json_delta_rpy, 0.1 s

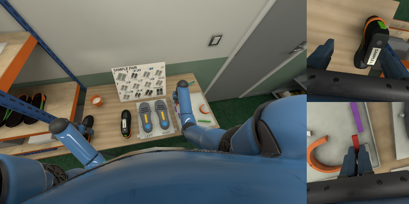R 525 -293 41, 0 0 -100, 14 99 0, 9. L 343 401 142, 9 7 -99, -1 100 6, 94. Base. Head -10 60. Camera 96 -13 852, 49 -9 -87, -18 -98 0

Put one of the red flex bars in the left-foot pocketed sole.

{"right": {"position": {"x": -2.8, "y": 19.9, "z": 7.3}, "rotation": {"roll": -0.1, "pitch": 0.0, "yaw": -5.3}, "grip": 0.00}}
